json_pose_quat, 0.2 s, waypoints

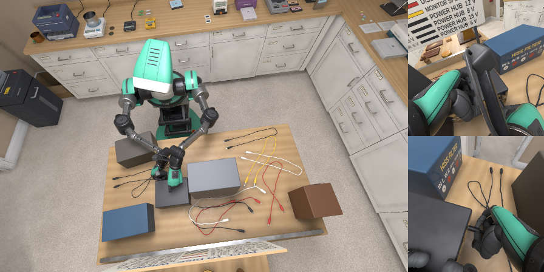R 700 -30 29, 42 25 -87, -7 -95 -30, 0, tips 14 36 105, 19 57 108, 7 45 63, -10 43 56, -22 42 51. L 738 23 103, 2 -35 -94, -100 -2 -1, 7, tips 18 -31 103, 18 -63 105, 6 -43 72, -9 -41 65, -21 -40 58. Base. Camera 954 245 1110, -43 0 -90, 10 99 -5
{"right": {"position": [0.700, -0.030, 0.029], "rotation": [0.141, -0.966, 0.067, -0.207], "gripper": 0.000, "thumb": [0.014, 0.036, 0.105], "index": [0.019, 0.057, 0.108], "middle": [0.007, 0.045, 0.063], "ring": [-0.010, 0.043, 0.056], "little": [-0.022, 0.042, 0.051]}, "left": {"position": [0.738, 0.023, 0.103], "rotation": [0.120, 0.703, -0.689, 0.131], "gripper": 0.007, "thumb": [0.018, -0.031, 0.103], "index": [0.018, -0.063, 0.105], "middle": [0.006, -0.043, 0.072], "ring": [-0.009, -0.041, 0.065], "little": [-0.021, -0.040, 0.058]}, "base": [0.000, 0.000, 0.000]}

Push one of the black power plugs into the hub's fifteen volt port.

{"right": {"position": [0.698, -0.030, 0.028], "rotation": [0.146, -0.967, 0.047, -0.203], "gripper": 0.002, "thumb": [0.014, 0.033, 0.105], "index": [0.019, 0.058, 0.108], "little": [-0.022, 0.042, 0.050]}, "left": {"position": [0.741, 0.027, 0.133], "rotation": [0.124, 0.705, -0.687, 0.124], "gripper": 0.016, "thumb": [0.017, -0.024, 0.106], "index": [0.017, -0.069, 0.108], "middle": [0.006, -0.043, 0.074], "ring": [-0.009, -0.040, 0.066]}}
